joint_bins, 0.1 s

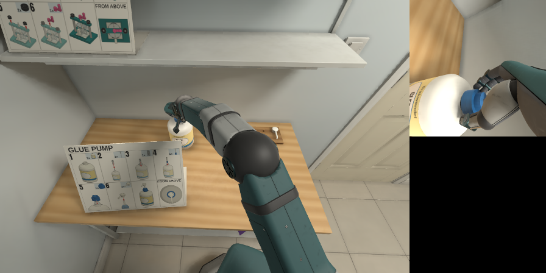R joints -61 50 67 15 -35, 440 661 188, 43 5 -90, 3 100 7, 52, tips 15 13 125, 21 80 126, 4 80 125. Torso joints 581. Base. Head 34 50. Camera 4 216 779, 53 36 -77, 56 -83 0

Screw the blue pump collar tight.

128 128 128 129 129 112 128 130 128 128 126 128 128 126 128 128 128 128 128 128 128
